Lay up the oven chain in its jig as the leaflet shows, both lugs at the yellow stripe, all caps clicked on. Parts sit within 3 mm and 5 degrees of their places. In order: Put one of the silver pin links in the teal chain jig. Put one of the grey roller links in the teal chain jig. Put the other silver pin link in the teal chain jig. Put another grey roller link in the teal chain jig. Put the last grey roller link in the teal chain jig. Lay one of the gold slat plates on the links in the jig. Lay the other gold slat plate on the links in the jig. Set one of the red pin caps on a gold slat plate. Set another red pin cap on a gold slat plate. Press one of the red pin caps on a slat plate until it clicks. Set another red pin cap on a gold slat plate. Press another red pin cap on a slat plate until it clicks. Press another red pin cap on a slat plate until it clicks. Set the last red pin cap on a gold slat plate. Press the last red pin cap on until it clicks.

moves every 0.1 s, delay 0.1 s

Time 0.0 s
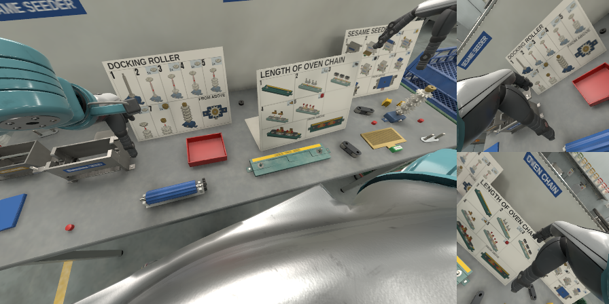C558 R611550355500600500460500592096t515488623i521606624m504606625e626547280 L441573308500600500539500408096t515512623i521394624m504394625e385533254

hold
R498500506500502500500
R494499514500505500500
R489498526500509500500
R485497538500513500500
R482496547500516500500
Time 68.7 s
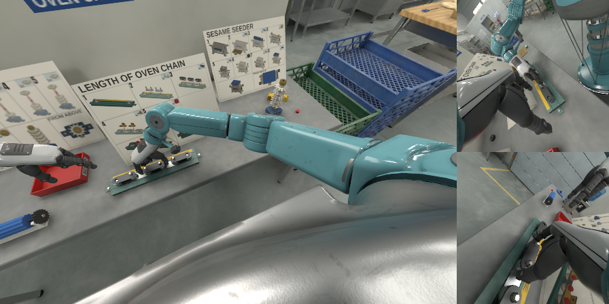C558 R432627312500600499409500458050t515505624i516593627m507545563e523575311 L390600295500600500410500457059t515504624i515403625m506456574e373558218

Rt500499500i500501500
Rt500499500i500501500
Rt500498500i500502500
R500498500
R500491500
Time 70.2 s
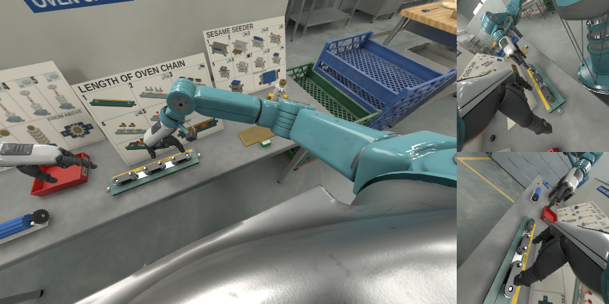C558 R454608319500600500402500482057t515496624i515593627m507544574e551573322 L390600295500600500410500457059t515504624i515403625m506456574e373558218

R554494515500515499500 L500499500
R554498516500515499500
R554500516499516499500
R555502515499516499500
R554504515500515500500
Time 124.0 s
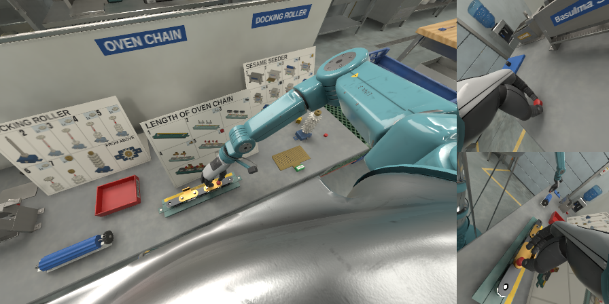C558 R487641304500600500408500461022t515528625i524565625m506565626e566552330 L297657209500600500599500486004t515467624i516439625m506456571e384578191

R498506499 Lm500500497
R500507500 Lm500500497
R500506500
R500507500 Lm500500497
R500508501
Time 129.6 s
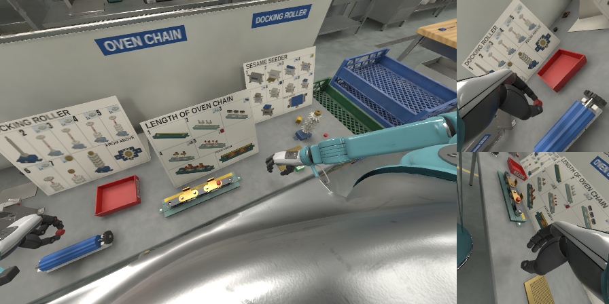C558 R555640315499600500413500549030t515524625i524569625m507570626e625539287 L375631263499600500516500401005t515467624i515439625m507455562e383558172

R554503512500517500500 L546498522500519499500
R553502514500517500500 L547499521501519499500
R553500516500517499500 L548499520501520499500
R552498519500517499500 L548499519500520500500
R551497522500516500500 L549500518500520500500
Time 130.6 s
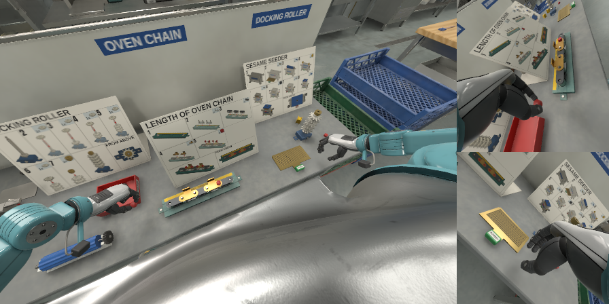C558 R607638335500600499453500588030t515524625i524569625m507570626e629533274 L423631281500600500450500413005t515467624i515439625m507455562e385580194

R535499543501514499500 L550503515500519499500
R532501545501513499500 L550504514500519499500
R528503548500513499500 L549505515500520500500
R524507549500513499500 L548507515500520500500
R518511547500514499500 L545510516500518499500
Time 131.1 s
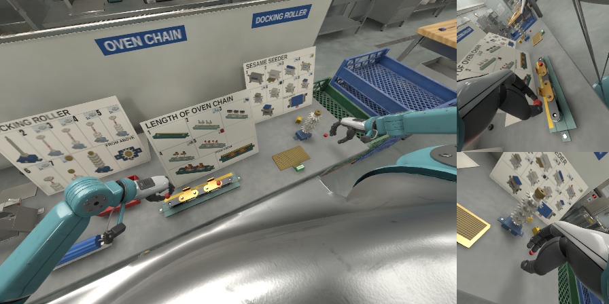C558 R625638357499600499476501597030t515524625i524569625m507570626e624538287 L449633289499600500422499437005t515467624i515439625m507455562e394593214

R513513542501513499500 L540512515500516499500
R508512529501511499500 L528516510500513500500
R504511514501507499500 L515518506501509500500
R501509505501504499500 L506515502
R500509500 L501510501t502491497
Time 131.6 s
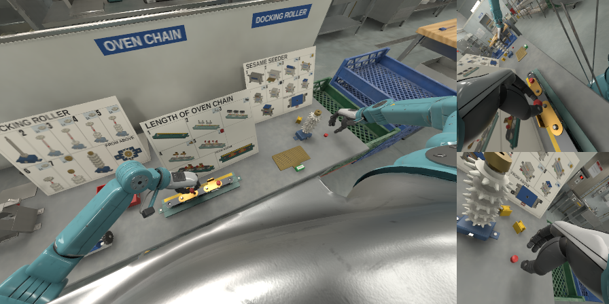C558 R632644375499600499497501600030t515524625i524569625m507570626e616551299 L466640295499600500408499460005t515467624i515439625m507455562e404597229

L500506500500500500500
R500502500
hold
hold
hold
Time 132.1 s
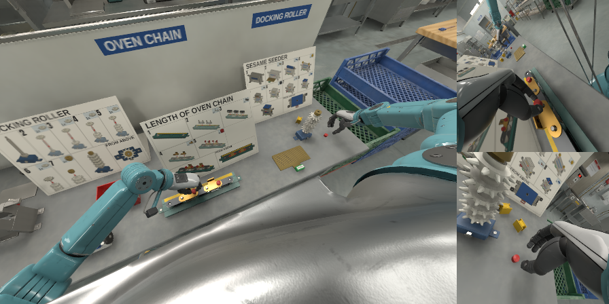C558 R632646375500600500498500600030t515524625i524569625m507570626e615553300 L467643295500600500408500461005t515467624i515439625m507455562e405598229

L501502500
L501503500
L501505500499500499500
L500506500
L500506500500500500500
L500505500
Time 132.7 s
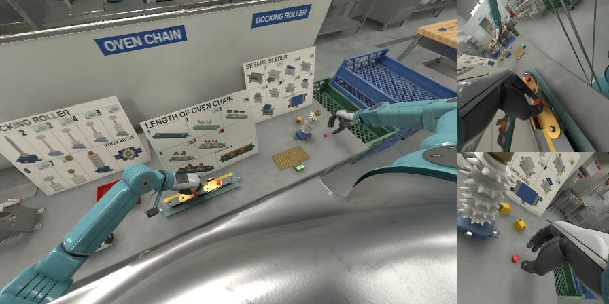C558 R632646375500600500498500600030t515524625i524569625m507570626e615553300 L467645295501600500408500461005t515467624i515439625m507455562e406598229

hold
L501501500
hold
hold
hold
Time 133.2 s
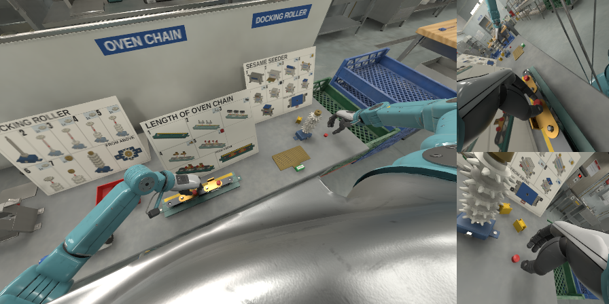C558 R632646375500600500498500600030t515524625i524569625m507570626e615553300 L467646295500600500408500461005t515467624i515439625m507455562e406599228

hold
R497507500 Lt500495499i501505499
R494513499t500504500i500498500m500496500 Lt500499500i500500501
R494518499t500506500i500496500m500494500 Lt500501500i500499500
R497519500t500506500i500496500m500494500 L500500500t500501500i500498500
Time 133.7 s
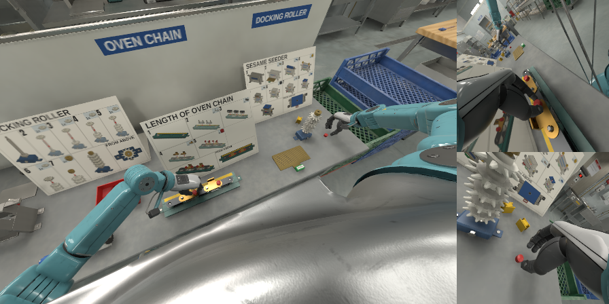C558 R630650375500600500498500600027t515526625i524568625m507568626e615555300 L467646295500600500408500461006t515468624i515438626m507455562e406599228

R498517500t500505499i500496500m500494499 Lt500502499i500498499
R499512500t500505499i500496500m500494499 L500499500t501503500i500497500
R500507499t500504500i500496500m500494500 L500497500t500506500i499495500m500501504
R500504499i500495500m500495500 L500494500t500501500i500499500
R500503499t500497500i500495500m500501500 L500491500m500501508
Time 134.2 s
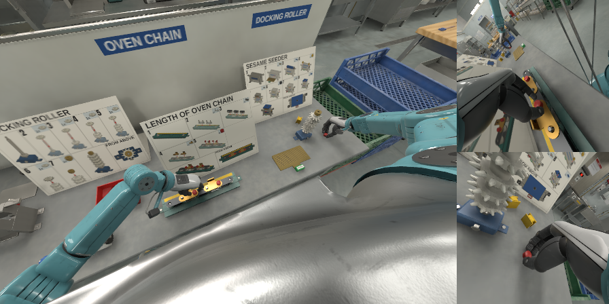C558 R630656375500600500498500600013t515533624i524562625m507559626e611562301 L467645295500600500408500461013t515473624i515434625m507456564e406599228

Rt500501499i500499500m499498499 L500490501t500498500
Rt501506498m499497499 L504492502m500500503e504501503
Rt501511497i499499499m499495498 L508495504m500500502
Rt501508498m500497499 L511499504m500500502
R500499501i499497499m500497499 L510501505
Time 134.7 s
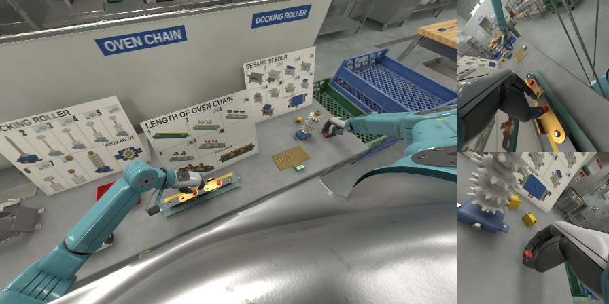C558 R630657375500600500498500600011t515534624i524561625m506558625e611563301 L470642296500600500408500461011t515471624i516435625m507457571e407599230

R500491501 L506504503m499500502
R500484500500499500500 L502506501m499500502
R501483496500496500500 L500507499
R501485492500492500500 L500506499
R500481480500488500500 L500507500
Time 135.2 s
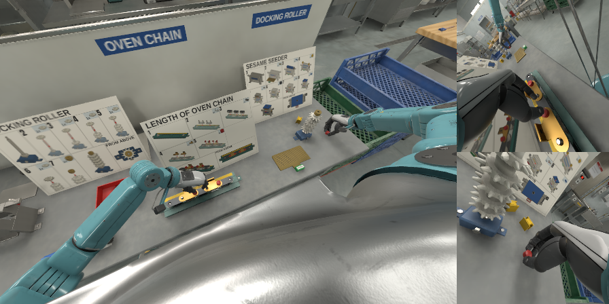C558 R630651374500600500494500600011t516534624i523561625m506558625e614557300 L472644297500600500408500461010t515471624i516435625m506457573e409600231

R497474469500484501500 L500508500
R491472460500482500500 L500508499
R483475455500482500500t500507498i500496498m500496498 L499507499t499503500i500496500m500500501
R474481454499482501500t500508498i499495498 L499503499t499503501
R467487456499483501500m500495498e509471480 L498497499t499504501
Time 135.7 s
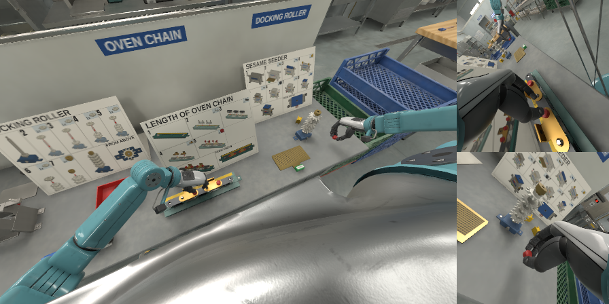C558 R623638353501600500463500593010t515534624i524561625m506558625e624535288 L472644298500600500408500461013t515473624i516432625m506457574e410600232

R460494460500483501500t500509498i499496499 L495495497t499504501
R455499462500484501500 L492494496t500502500i499500500
R452503466499484500500m500496498 L490498495
R450505470499484500500 L490503496t501495500i500502500
R449506473499484501500 L493508498t501494500i500505500
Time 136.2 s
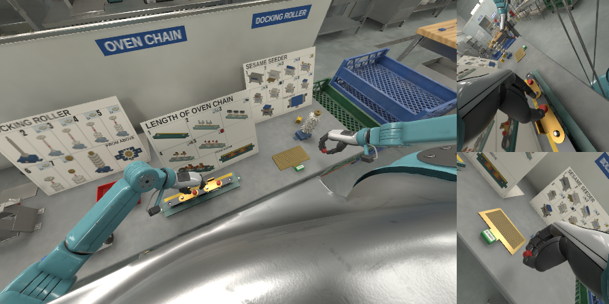C558 R600638334501600500437501578010t515534624i524561625m506557625e627529280 L468643296500600500408500461016t515475625i515431625m506457574e406599229

R448506476500484501500t500507498m500497499 L498510499t500494500
R447505478500484501500 L500509500t500495500i500505500
R446504479500484500500 L500507500t500495500i500505500
R446502480499484500500t499506498i500496499 L500504500t500495500i500505500
R446500482499483500500t499505498i500497499 Lt500500499i500505500
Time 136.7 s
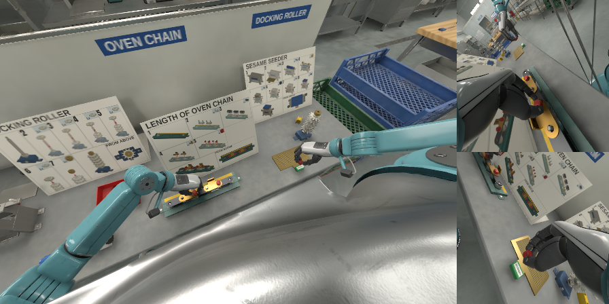C558 R574640324501600501419500559011t515534624i524561625m507558625e626533282 L467647295500600500408500461006t515469625i515438626m506457574e407599228

R445498483500483501500 Lt500497499i500502499
R446496484500483501500 Lt501493498i501506498m500500498
R451495487500485500500t501506499 Lt501488497i502509497m500500497
R458495490499487500500 Lt501488497
R469496495500490500500 L500499500i501510497m500500497
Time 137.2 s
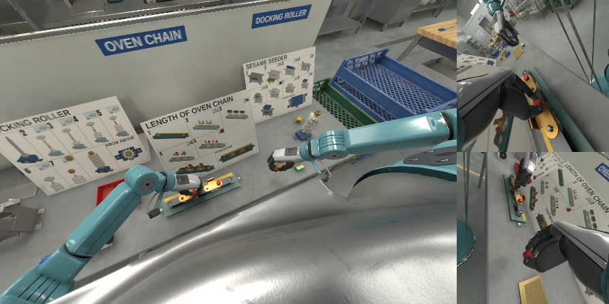C558 R545638316501600500405501531011t515534624i524561625m507558625e622544292 L467647295500600500408500461004t515467624i516439625m506457572e407599228

R480498497500493501500 L500498500m500500497
R490499499 Lm500500497
Lm500500497
R500500500
Lm500500497
hold
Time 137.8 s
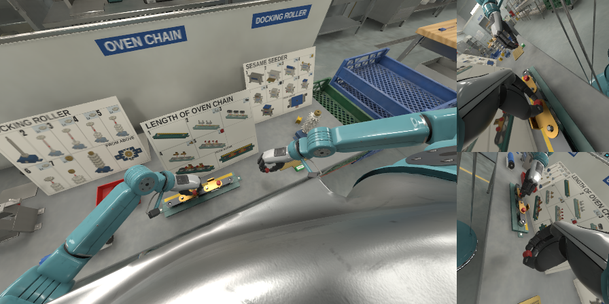C558 R540637315500600500403500525011t515534624i524561625m507558625e620548294 L467647295500600500408500461004t515467624i515439625m506456567e407599228

Lm500500497
hold
Lm500499497
Lt500492498i501507498m500499499
Lt500497499i500503499m500500501
L500498500t500501500i500499500
Lt500501500i500499500
Lt500502500i500498500
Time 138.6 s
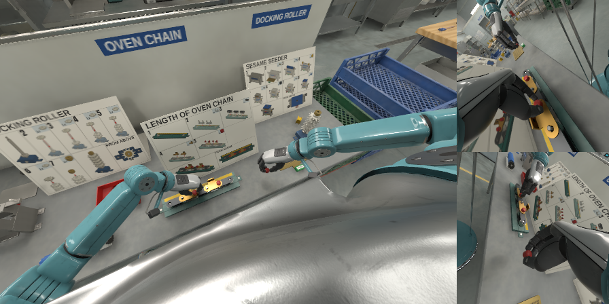C558 R540637315500600500403500525011t515534624i524561625m507558625e620548294 L467646295500600500408500461007t515469625i515438626m506456565e407599228

Lt500502500i500498500
L500499500t500506500i500495500m500500501
L500492500i500494500m500500502
R499500500 L500485500m500502504
R491500498500497500500 L498483500500498500500m500502505
R480500495500494500500e494516505 L495484498500495500500m500502504
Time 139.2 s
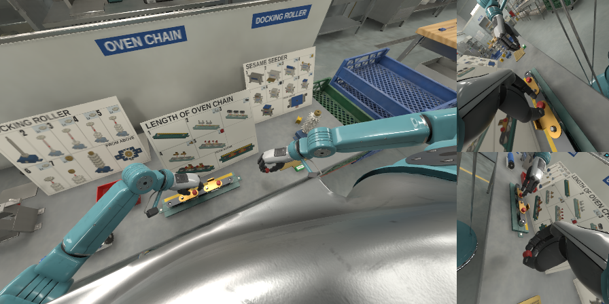C558 R539637315500600500403500525011t515534624i524561625m507558625e619549295 L467642296500600500408500461015t515475625i516431626m506457568e405598229

R467498492500490499500e488527509 L486480495500490500500m500500502
R457497489500487499500 L476476492500486500500m500500502
R449496488501485500500 L465474489499484500500
R446495487500484500500 L457476486499483500500m500499502
R445494487500484500500 L453482484500483500500
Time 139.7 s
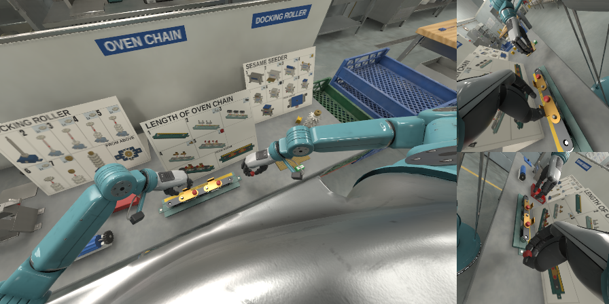C558 R521636311500600500400500506011t515534624i524561625m507558625e612562300 L458631292500600500417500444016t515475625i515431626m506458572e399595222

R444494487500484500500 L452489484500482500500
R444496487500484500500 L454496485500482500500m500499501
R445498487500484500500 L456500486500482500500m500499501e486481462
R450503488500485501500 L457503487500482500500m500499501
R457509489500486501500t502507498m499496498 L458504487500482500500
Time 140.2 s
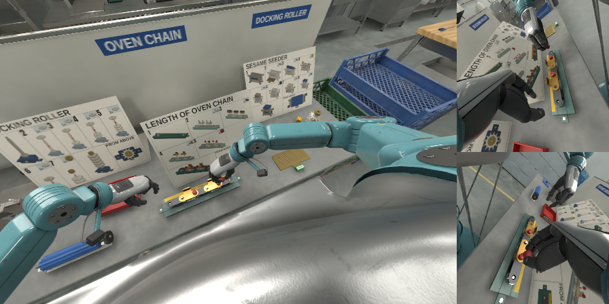C558 R492634304501600500403501477011t515534624i524561625m507558625e586579312 L433626284500600500440500420016t515475625i516431626m506457573e387585202

R472516492500490500500t502508497i499497499m499495497 L463505489500485500500
R485520496501493500500t501509497i499496499 L470504491500488500500
R495518499 L479503493500492500500
R500512500500499501500t500505498i499497499m500498499 L487502495500495501500
R501506500 L493502498
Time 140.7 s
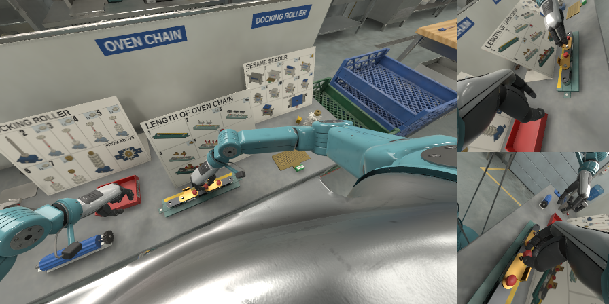C558 R479642301501600501408501461010t516534624i524561625m506557624e571585313 L415628279501600500462501408016t515475625i516431626m506456574e382574188

hold
Rt499506499
hold
hold
R499502501
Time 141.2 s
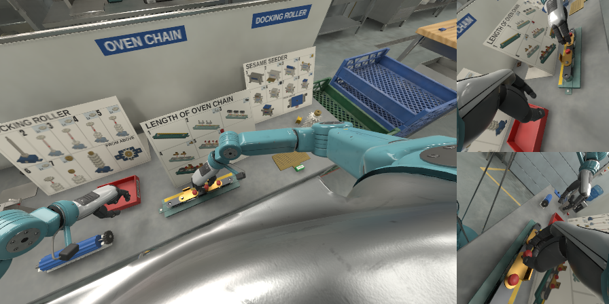C558 R479643301500600500408500461011t515534624i523561625m506557624e571585313 L414628279500600501463500407016t515475625i516431626m506456574e382574188

R499503502
R499505502
R500506501
R500506500
R500505500
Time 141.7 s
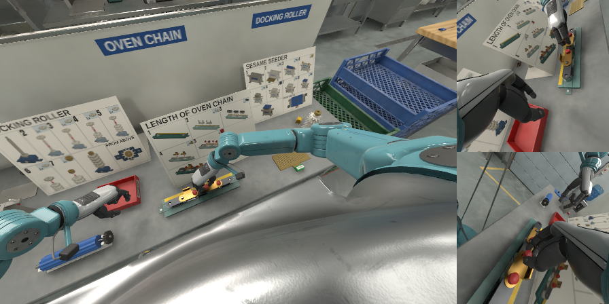C558 R479645301500600500408500461010t515534624i523561625m506557624e570585313 L414628279500600500463500407016t515475625i516431626m506456574e382574188

hold
hold
hold
hold
hold
Rt500503499i500499500m500499500 L499500499500497500500
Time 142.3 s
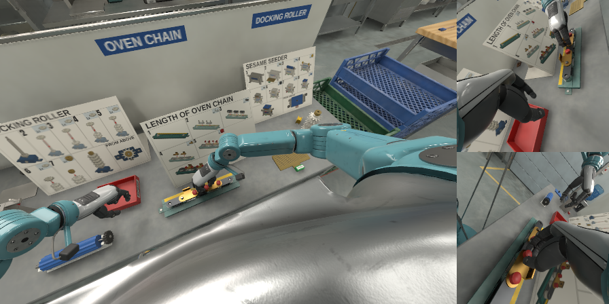C558 R479646301500600500408500461010t515534624i523561625m506557624e570586312 L414628279500600500463500407016t515475625i516431626m506456574e382574188

Rt500501500i500499500m500499500 L497500497500493500500
Rt500499500i500501500m500501500 L494500494500489500500
Rt500498500i500502500m500502500 L491500492500486500500
Rt500498500i500503500m500503500 L487501489500483500500
R500499499t500497500i500503500m500503500 L483501486500482500500
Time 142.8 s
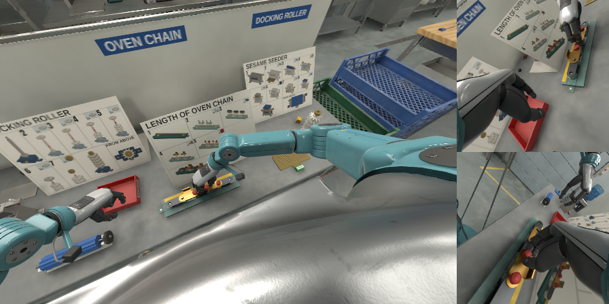C558 R479646301500600500408500461014t515532624i524563625m506559625e570586312 L411628276500600500480500402016t515475625i516431626m506456574e383573185

R500497498t500494500i500506500m500508500 L480501482500481500500
R499494498t500498500i500501500m500505500 L478501480500481500500e509492476
R499491499t500499500 L476501478500481500500e512494474
R499489499 L474501476499481500500e515496473
R496491498 L474500474499481500500e519498473
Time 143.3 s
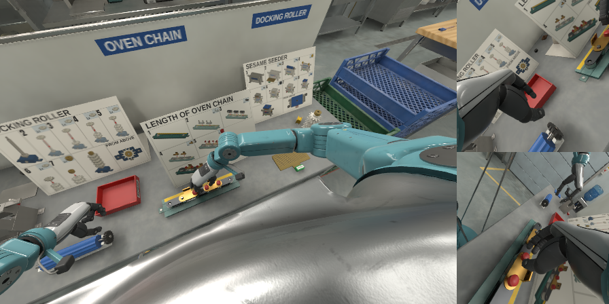C558 R478643300500600500408500461022t515528624i524566625m506565625e570585313 L398629265501600500518500402016t515475625i516431626m506456574e389568170

R492495497 L473500472500481501500e523500473
R489499496 L473500471500481501500
R490502496 L473500470499481501500
R494504497 L474499469499481500500
R498506499 L475499468500481500500
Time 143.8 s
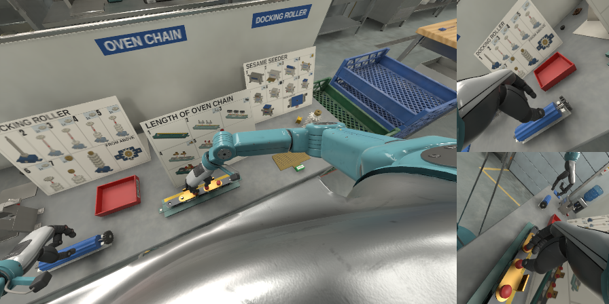C558 R474642299500600500408500461022t515528624i524565625m506565625e567586313 L385628251501600500547500412016t515475625i516431626m506456574e399568158

R500507499e498499500 L476498468500481501500e534510483
R500507500 L477498467499481501500e536514487
R501508500 L479497468499481500500e537518492
R501509500 L480498468499481500500e533516494
L481497469500481500500e529514497
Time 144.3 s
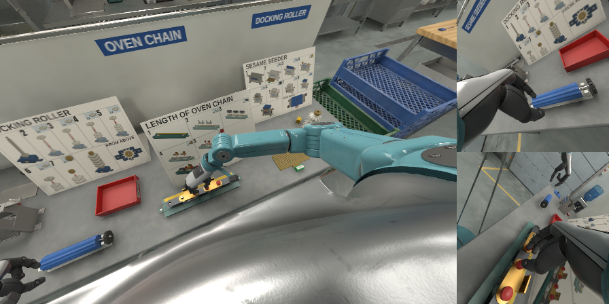C558 R474644299500600501408500461023t515528624i524565625m506565625e566586313 L373627234501600501575500434016t515475625i516431626m506456574e416573150

R501508500t500497500i500503500m501504500 L482497469500481500500e529516500
R501503500 L484496469499481501500e525513502
R502498500t499496500 L485496469499481501500e519508501
R506495502t499496501 L486495470500481500500
R509494503 L487495470500481500500
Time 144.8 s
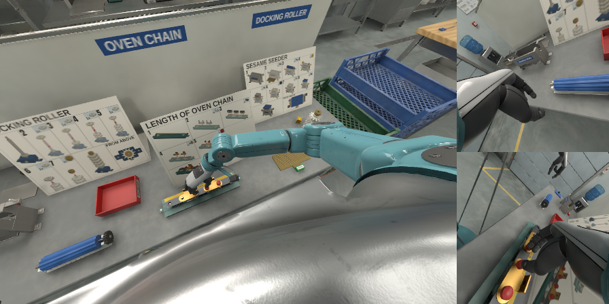C558 R475643299501600500408501461029t515525624i524568625m507569625e566586313 L364625217500600501593500463016t515475625i516431626m506456574e430579149

R510498504t500500501 L488495470499481500500
R509503504t500504500i500498501m500498501 L489496470499481500500
R506507503t500507499i500496500m500496500 L489495471500481500500
R503510502t500507499i500495500m500496500 L489495471500481500500
R500510500t500506500i500494500m500495500 L490495472499481500500
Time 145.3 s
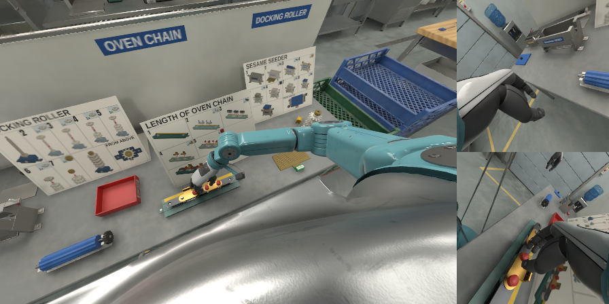C558 R479644301500600500408500461024t515528624i524566625m507567625e570585313 L358622201500600501600500497016t515475625i516431626m506456574e435582150

R499507500i500495500m500495500 L490495471499481500500
R500504500t500503500i500495500m500495500 L490495471499481500500
Rt500498500i500494500m500495500 L490495472500481500500
Ri500495500m500495500 L490495471500481500500
Ri500499500m500495500 L489494471499481500500e494500501
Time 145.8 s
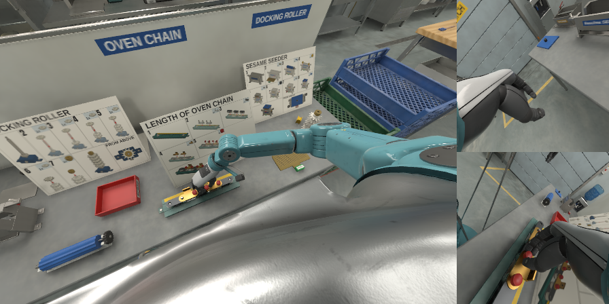C558 R479647300500600500408500461014t515530625i524558626m507559625e570586312 L352619185500600501594499535016t515475625i516431626m506456574e435585152

Rt501503499i500498499m500499499 L489494470499481500500e492499501
Rt501508498i499496498m499498498 L489494470499481500500e491500501
R501499500t501511498i499494498m499497498 L489494469499482500500
R500497500t501509498 L488494470500482500500
L489494472500483500500
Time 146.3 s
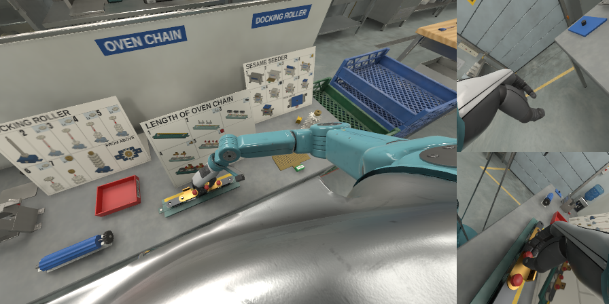C558 R479647300500600500408500461011t515532624i524558626m506558625e570586312 L347617170500600501579499562016t515475625i516431626m506456574e431584153

Rt501508498i498494498m500495498 L490495475499486500500
Rt501509497i498493498 L493496480499489501500
L495497485500493501500
Rt501510497 L497499492500496500500
hold
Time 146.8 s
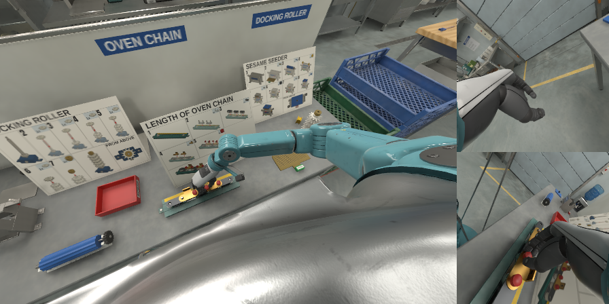C558 R479647300500600500408500461011t515532624i524557626m506558625e570586312 L342615159500600501564499577016t515475625i516431626m506456574e426584154

L500500500
hold
Rt500508498i499495498m500497499
R500498501t500503499i500498499m500499499
Rt500499500i500501500m500501500
Rt500499500i500501500m500501500
Rt500498500i499502500m500502500
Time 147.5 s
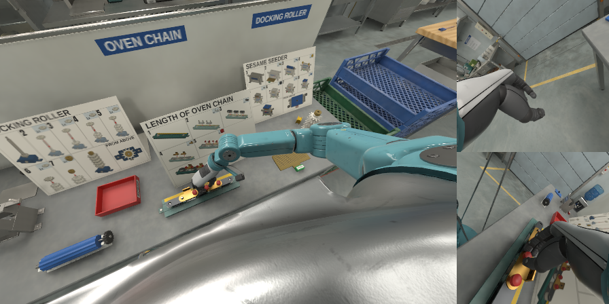C558 R478646301500600500408500461013t515531624i524559626m506558625e570585313 L342615159500600501564500577016t515475625i516431626m506456574e426584154

Rt500498500i500502500m500503500
R500499500t500495500i500507500m500507500
R500492500t500494500i500509500m500509500
R501485500t500497500
R502483500500502500500
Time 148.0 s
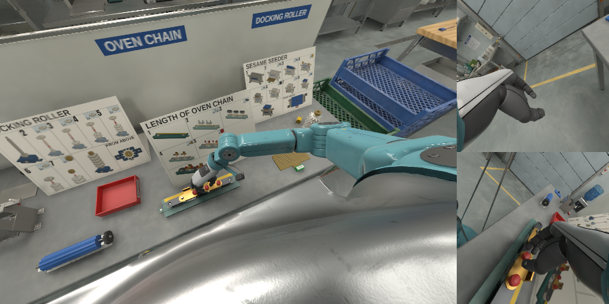C558 R478644301500600500408500461027t515525624i524567626m506567625e570584314 L342615159500600501564500577016t515475625i516431626m506456574e426584154

R505483500500504500500t501500500
R513480503500508499500
R523477506500511500500t500499500
R535478510499514500500
R543483512499516500500
